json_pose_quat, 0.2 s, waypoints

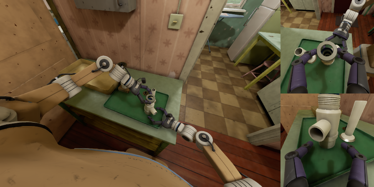R 415 52 35, 36 90 -26, 93 -37 0, 78, tips 0 -48 146, 0 47 147. L 429 98 170, 13 -72 -68, -98 -18 0, 51, tips 0 33 146, 0 -34 146. Base. Head 21 50. Camera 90 29 625, 60 23 -77, 36 -93 0
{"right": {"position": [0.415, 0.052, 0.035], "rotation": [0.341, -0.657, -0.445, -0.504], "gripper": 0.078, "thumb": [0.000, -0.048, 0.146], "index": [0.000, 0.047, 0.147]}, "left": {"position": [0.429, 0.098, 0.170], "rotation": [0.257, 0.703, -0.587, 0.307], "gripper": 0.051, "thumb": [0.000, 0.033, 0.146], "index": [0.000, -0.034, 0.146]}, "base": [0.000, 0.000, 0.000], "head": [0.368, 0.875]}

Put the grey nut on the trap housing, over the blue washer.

{"right": {"gripper": 0.079, "index": [0.000, 0.047, 0.146]}, "left": {"position": [0.429, 0.099, 0.166], "rotation": [0.257, 0.704, -0.587, 0.307], "gripper": 0.036, "thumb": [0.000, 0.017, 0.142], "index": [0.000, -0.010, 0.140]}}
